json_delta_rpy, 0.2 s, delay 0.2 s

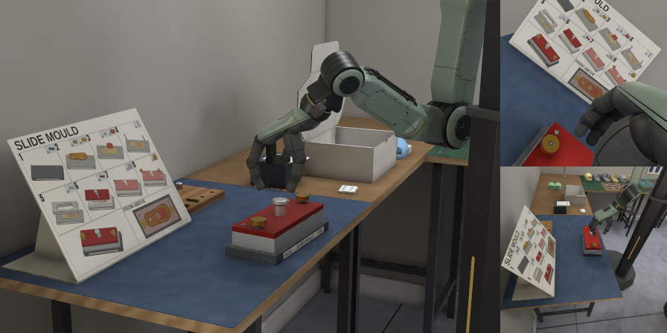R 109 457 156, 1 1 -100, 79 62 2, 44, tips 19 25 148, 31 88 149, 8 88 150, -13 49 79. Base. Camera -1151 1148 545, 87 -43 -24, -45 -89 0

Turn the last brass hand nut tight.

{"done": true}
